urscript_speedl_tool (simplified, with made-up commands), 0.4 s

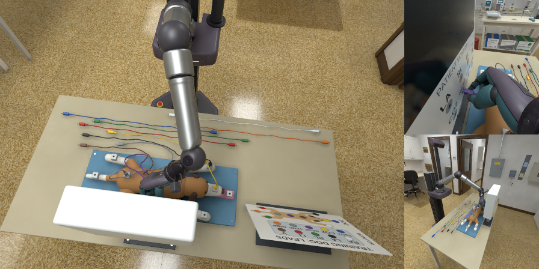R -125 870 160, -12 81 -57, -98 -1 20, 0, tips 12 39 123, 15 60 127, 7 45 63, -10 43 56, -22 42 51. Base. Camera 1079, 5 90 44, 100 -5 0

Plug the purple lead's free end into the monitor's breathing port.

speedl(in_tool([0.001, 0.007, 0.002, 0.00, 0.00, 0.00]), a=5)
rq_move(255)
set_thumb([0.002, -0.003, 0.000])
set_index([0.000, 0.000, 0.000])
set_middle([0.000, 0.000, 0.000])
set_ring([0.000, 0.000, 0.000])
set_little([0.000, 0.000, 0.000])
set_base([0.001, 0.000, 0.002])
